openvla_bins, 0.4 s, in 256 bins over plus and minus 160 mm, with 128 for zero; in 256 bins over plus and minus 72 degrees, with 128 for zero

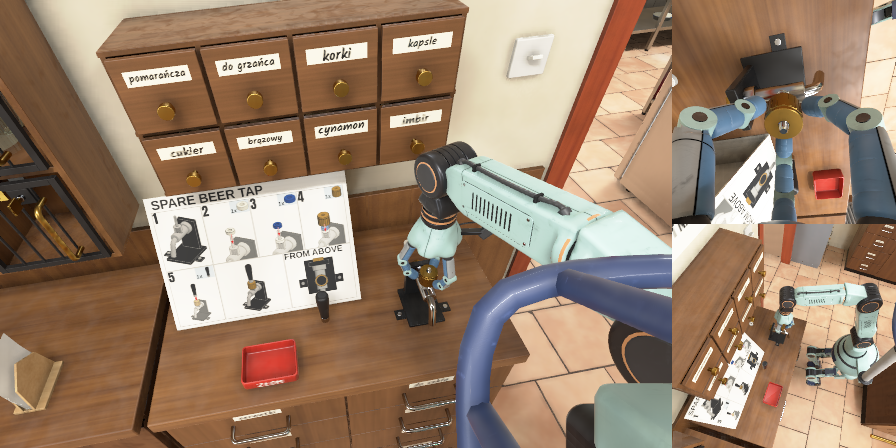R 184 97 759, 6 71 70, -52 62 -59, 38, tips 0 -27 146, 23 14 147, -24 14 146. Base. Camera 746, -6 -72 -69

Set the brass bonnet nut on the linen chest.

128 129 129 133 186 185 73 128 127 128 128 128 128 128 128 128 128 128 128
